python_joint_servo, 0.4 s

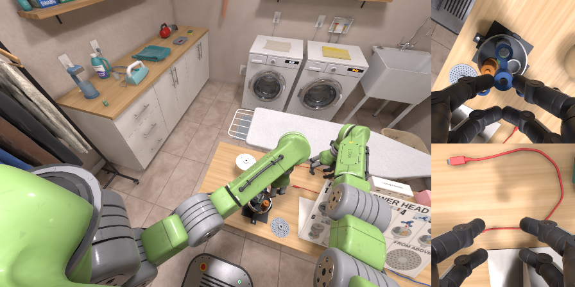R joints 12 32 41 17 144 111 -135, 638 -318 986, 0 0 -100, -5 -100 0, 35, tips 18 -26 146, 18 25 147, -18 25 146, -18 -25 146. L joints -39 -5 79 38 58 -146 -52, 436 -87 1071, 0 1 -100, 86 51 0, 17, tips 18 16 146, 18 -17 146, -18 -7 143, -18 6 143. Torso joints 839. Base. Camera 108 21 1681, 60 20 -77, 32 -95 0
right.servo_j([0.211, 0.566, 0.721, 0.298, 2.518, 1.929, -2.361])
right.gripper.move(0.035)
right.move_thumb(0.018, -0.026, 0.146)
right.move_index(0.018, 0.025, 0.147)
right.move_middle(-0.018, 0.025, 0.146)
right.move_ring(-0.018, -0.025, 0.146)
left.servo_j([-0.679, -0.088, 1.371, 0.665, 1.019, -2.554, -0.905])
left.gripper.move(0.017)
left.move_thumb(0.018, 0.016, 0.146)
left.move_index(0.018, -0.017, 0.146)
left.move_middle(-0.018, -0.007, 0.143)
left.move_ring(-0.018, 0.006, 0.143)
torso.move(0.839)
base.move(0.000, 0.000, 0.000)

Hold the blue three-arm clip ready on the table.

right.servo_j([0.211, 0.567, 0.720, 0.298, 2.518, 1.930, -2.361])
right.move_index(0.018, 0.026, 0.147)
right.move_middle(-0.018, 0.024, 0.146)
right.move_ring(-0.018, -0.026, 0.147)
left.servo_j([-0.687, -0.066, 1.326, 0.679, 0.997, -2.521, -0.938])
left.gripper.move(0.002)
left.move_thumb(0.018, 0.003, 0.141)
left.move_index(0.018, 0.002, 0.138)
left.move_middle(-0.018, 0.002, 0.139)
left.move_ring(-0.018, -0.003, 0.139)
